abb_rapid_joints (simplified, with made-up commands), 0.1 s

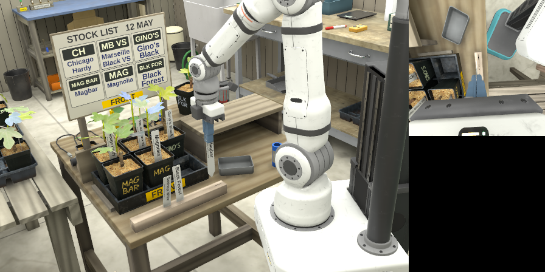R joints 49 -1 135 0 46 -77, 272 -249 204, 1 -2 -100, -47 88 -2, 0. Torso joints 481. Base. Camera 353 945 822, -5 -89 -45, -99 9 -7
MoveAbsJ [49.4,-1.5,134.5,-0.4,45.9,-76.9], v10, fine, tool0;
g_MoveTo 0.0;
Set_torso [481.2];
Set_base [0.0,0.0,0.0];

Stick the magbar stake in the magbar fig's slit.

MoveAbsJ [43.9,-0.8,126.8,-0.4,53.0,-71.5], v400, fine, tool0;
Set_base [-0.1,0.0,0.0];
